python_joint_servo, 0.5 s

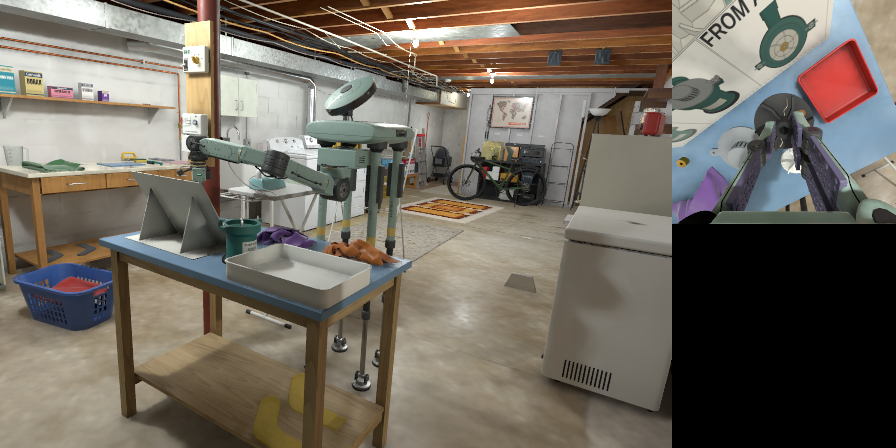R joints 5 109 87 76 72 98 -46, 635 -413 136, 0 1 -100, -60 -80 0, 20. Torso joints 587. Base. Camera 1850 999 478, -83 -50 -22, -53 85 5
arm.servo_j([0.090, 1.906, 1.519, 1.333, 1.251, 1.705, -0.803])
arm.gripper.move(0.020)
torso.move(0.587)
base.move(0.000, 0.000, 0.000)

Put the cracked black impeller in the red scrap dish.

arm.servo_j([0.411, 1.849, 1.612, 1.014, 1.313, 1.684, -0.783])
arm.gripper.move(0.000)
